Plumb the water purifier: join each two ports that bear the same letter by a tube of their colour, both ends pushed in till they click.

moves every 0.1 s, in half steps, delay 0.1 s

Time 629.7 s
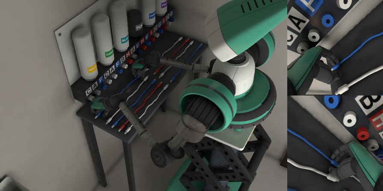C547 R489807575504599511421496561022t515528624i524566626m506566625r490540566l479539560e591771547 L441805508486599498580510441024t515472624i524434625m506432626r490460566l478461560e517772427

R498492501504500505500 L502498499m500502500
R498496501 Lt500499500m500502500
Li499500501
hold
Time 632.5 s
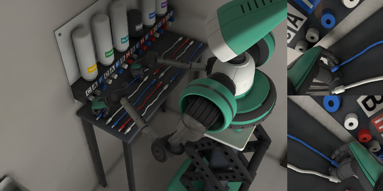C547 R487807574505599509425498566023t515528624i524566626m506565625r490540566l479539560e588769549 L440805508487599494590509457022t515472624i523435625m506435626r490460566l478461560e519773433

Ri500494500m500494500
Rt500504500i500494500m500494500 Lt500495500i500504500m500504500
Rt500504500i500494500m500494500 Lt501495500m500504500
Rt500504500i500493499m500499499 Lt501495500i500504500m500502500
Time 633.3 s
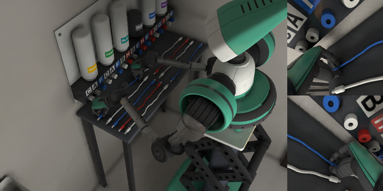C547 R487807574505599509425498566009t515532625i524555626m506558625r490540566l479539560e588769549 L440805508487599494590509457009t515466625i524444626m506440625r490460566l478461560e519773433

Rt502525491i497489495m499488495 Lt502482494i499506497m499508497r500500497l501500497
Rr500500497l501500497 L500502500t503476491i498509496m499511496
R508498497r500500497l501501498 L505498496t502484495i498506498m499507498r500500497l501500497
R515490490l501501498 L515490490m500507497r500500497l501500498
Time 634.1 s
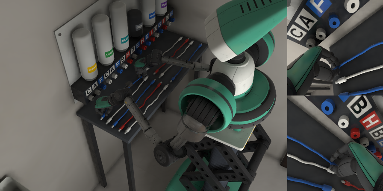C547 R494800570505599509425498566006t515535625i524555626m506557626r490540560l479540554e592771549 L447799504487599495590509457006t515463624i524443625m506441625r491460560l479461554e521774429

R523456484r500501498l500501498 L520456487r499498500l500499500
R509478495 L509478495r499498501l500500501
Rr500501498 Lr500499502l500500502
hold
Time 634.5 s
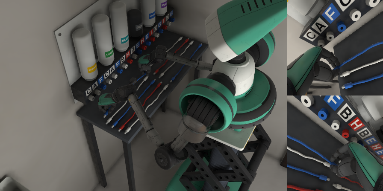C547 R498792567505599509425498566006t515535625i524555626m506557626r490541557l478541552e595771549 L451791502487599494590509457007t515464624i524442625m507441626r490459560l479460554e522774426

hold
R500492500500488500500r499501499l500501500 L500494500502512499500
R500486500500474503500 L499488498503526500500
R499480498499456506500 L499480498504544502500
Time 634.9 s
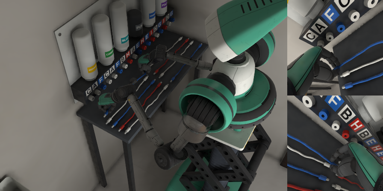C547 R498792568505599510422498562006t515535625i524555626m506557626r490542556l478541551e595771550 L451791502487599495588509453007t515464624i524442625m507441626r490459561l478460555e521774425

R498476497501444507500 L503474500504556502500
R493472491501438507500 L507470505504562502500
R489470486499438508500 L507470509505562503500
R484470477499438508500 L507472512507562502500
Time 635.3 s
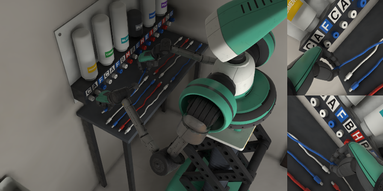C547 R496787566497599510404494528006t515535625i524555626m506557626r490543556l478542551e600769556 L451786503485599503563512424007t515464624i524443625m507441626r490459561l478460555e517771417

R482472474499438508500 L506472511506562501500
R478472469499436508500 L506470511506562501500
R477472470499436508500 L507470512506562501500
R475472469499436508500 L511470517507564502500
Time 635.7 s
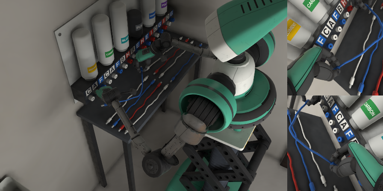C547 R492781561487599506402488485006t515535625i524555626m506557626r490543556l478542551e601765563 L453780505487598512525515404007t515464624i524443625m507441626r490459561l478460555e509766412

R475474469499438508500 L514472525507564502500
R469478471498438507500 L513478533506562501500
R465484474498438507500 L509486541506562501500
R457492478499436508500 L504494548504562502500
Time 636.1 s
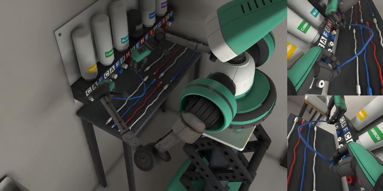C547 R486776554481598499418483445006t515535625i524555626m506557626r490543556l478542551e594760567 L455775511493598520482519403007t515464624i524443625m507441626r490459561l478460555e502761416

R456500479501440507500 L504500550504560502500
R461506482501452507500 L500504543504548502500
R473508488499468506500 L499508531504532502500
R486506495500484503500 L501506514501516502500
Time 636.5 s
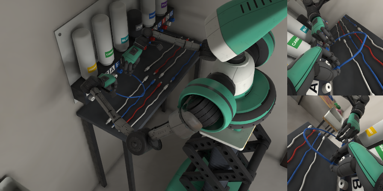C547 R478777550478597491445480419006t515535625i524555626m506557626r490543556l478542551e580754566 L456775520500597524448521417007t515464624i524443625m507441626r490459561l478460555e494755430

L501502504
hold
hold
R500500500500500500500
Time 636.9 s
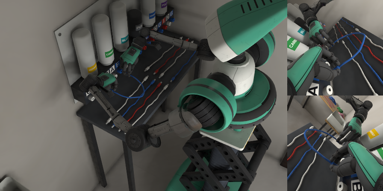C547 R477777550478597490449479417006t515535625i524555626m506557626r490543556l478542551e577753565 L456776521501597525444521420007t515464624i524443625m507441626r490459561l478460555e493753433

hold
hold
R496500501 L497500502500508500500
R492502503 L492498506499514498500
R489502506 L489498509499512498500
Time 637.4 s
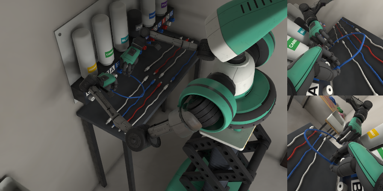C547 R476777550478597489449479417006t515535625i524555626m506557626r490543556l478542551e576752565 L456776522501597524443521420007t515464624i524443625m507441626r490459561l478460555e493753434

R491500507 L489500506
R491498507500498500500 L491500505
R492498506 L492498506
hold
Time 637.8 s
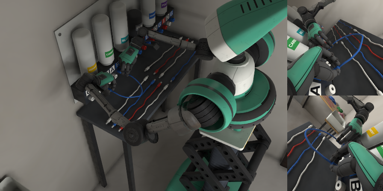C547 R474778551478597489449479416006t515535625i524555626m506557626r490543556l478542551e574751564 L454776523503597524439521423007t515464624i524443625m507441626r490459561l478460555e491750437

R497500502 L497498502
R497500502
hold
hold
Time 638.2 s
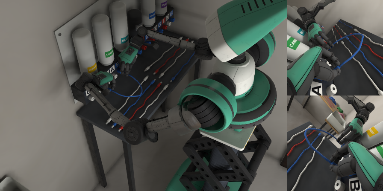C547 R474777552478597489450479416006t515535625i524555626m506557626r490543556l478542551e573750564 L453776523503597524439521423006t516464624i524443625m507441626r490459561l478460555e491750438

hold
L496500501
R497498505 L494500499
R493498508 L491500502
R492498509 L490500503
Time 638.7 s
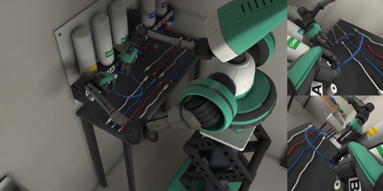C547 R474777552478597489450479416006t515535625i524555626m506557626r490543556l478542551e573750564 L453776523503597524439521424006t516463624i524443625m507441626r490459561l478460555e491749438

R490500510 L488502504
R490502513 L488502504
R487502510 L489502506
R489502506 L492502509
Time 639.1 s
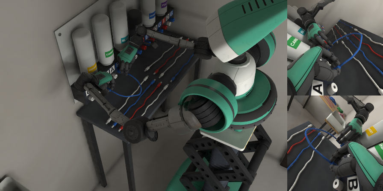C547 R473777553478597489450479416006t515535625i524555626m507557626r490543556l478542551e572749564 L452776523503597524439521424006t516463624i524442626m507441626r490459561l478460555e491748439

L492502506
R493500508 L490502503
R497500505 L494502502
R500500500 L498502501
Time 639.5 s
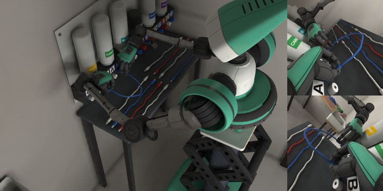C547 R473777553478597489450479416006t516535625i524555626m507557626r490543556l478542551e572749564 L452776524503597524439521424005t517462624i524441626m507442626r490459561l479460555e490748440

R499500498
hold
hold
hold
L496498501t499494498i499505498
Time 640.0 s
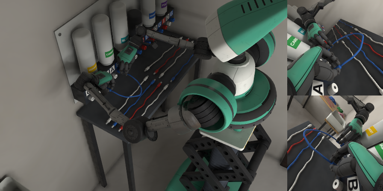C547 R473777552478597489450479416006t515535625i524555626m506557626r490543556l478542551e572750564 L452776524503597524439521424005t516462624i524441626m507442626r490459561l478460555e491749439

L493496501
L490496500
L490498503t500497499
L488498501t500497499i500502500m500501499
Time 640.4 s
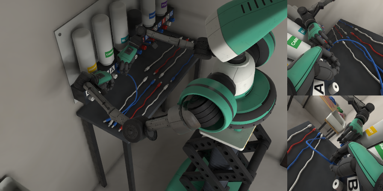C547 R473777552478597489450479416006t515535625i524555626m506557626r490543556l478542551e572750564 L451776524503597524439520424000t515457622i523446624m506445624r490459561l479460555e490748440

L487498503t501496499m500502499
L488498504t501495499i499503500r499500499l500500499
L488498507t501494498i499504499m499503499
Lt501493497i499505498r499500499l499500499
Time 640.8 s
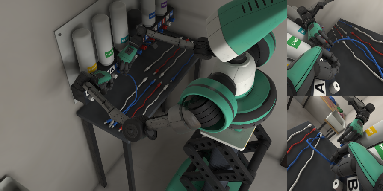C547 R473777552478597489449479416006t515535625i524555626m506557626r490543556l478542551e572750564 L451776524502597524438520424000t516455622i523446625m506446624r490459561l480460555e490748440

L487498503t500500501i500501499m500500501r500499497l499500498
L493498501t500502501i500499500m500499501r500499498
L499498498r500499499l499500500
L499498498i500501500r500500501
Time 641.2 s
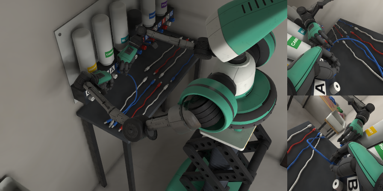C547 R473777552478597489450479416006t515535625i524555626m506557626r490543556l478542551e572749564 L451776525501597524438520424000t515457623i523446625m506446625r490458558l479459553e490748440

Lt501492497i499506499m500504498r500500502l499500502
Lt502483493i498510497m500508496r501500500l499500501
Lt502483493m500508496r500499499l499500499
L498500501500500500500t501492497i499505498m500504499r500500497l499499498
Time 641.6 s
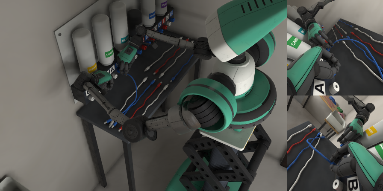C547 R473777552478597489450479416006t515535625i524555626m506557626r490543556l478542551e572750564 L451775524502597524438520424000t515454622i523447625m506448624r491458560l479459554e490748440

Lt500501500i500501499m500499500r499500497
Lt500502501i501500500m500499501r499499498l500500499
Lr500499500l500501501
Li500501500r500500502l501501502
L499498498
L505492496t500503500i499499500m500498500r499501502
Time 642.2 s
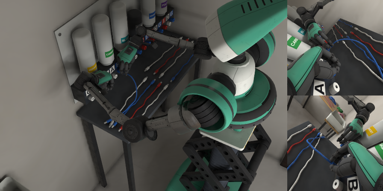C547 R473777552478597489449479416006t515535625i524555626m506557626r490543556l478542551e572750564 L451776524502597524438520424000t515456623i524446625m506446625r491458558l479459553e490748440

L513484490499496498500t500509501i500494500m500494500r499500503l499500503
R500500500 L521476478497486500500t500512501i500491500m500491500r500500504l500502505
L527476463496474498500t500510501i500492500r500500504
L522486440493460498500
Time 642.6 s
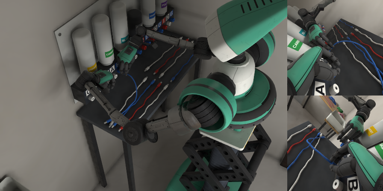C547 R473777552478597489450479416006t515535625i524555626m506557626r490543556l478542551e572750564 L453773522501597523441519422007t515464624i524442625m506441625r490458562l478460556e491750436

L513502419490450497500r500500502l500500502
L500522409490446497500
L491538413490444497500r500501501
L491552433489442499500r500501501
